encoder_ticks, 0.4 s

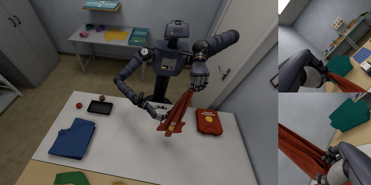R joints 56 39 -55 94 117 -27 36, 588 -5 1144, -22 97 -9, 98 22 0, 36, tips 15 21 124, 21 73 126, 4 73 125, -13 73 122, -28 75 109. L joints 154 19 -125 85 91 -53 57, 617 76 1433, 51 8 -85, -85 16 -50, 0, tips 15 -40 125, 21 -51 126, 3 -47 125, -12 -47 122, -28 -49 109. Torso joints 730. Base. Camera 1061 -127 1908, -62 -9 -78, -16 99 2
2681,2487,1422,3117,3381,1743,2452,36,15,21,124,21,73,126,4,73,125,-13,73,122,-28,75,109,3805,2262,629,3017,3079,1450,2693,0,15,-40,125,21,-51,126,3,-47,125,-12,-47,122,-28,-49,109,730,0,0,2048

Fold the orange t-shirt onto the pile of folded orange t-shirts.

2709,2490,1417,3101,3375,1699,2443,36,15,21,124,21,73,125,4,73,125,-13,73,121,-28,74,109,3805,2262,629,3017,3080,1450,2693,0,20,-75,107,19,-30,116,5,-39,120,-12,-46,121,-28,-49,109,731,0,0,2048
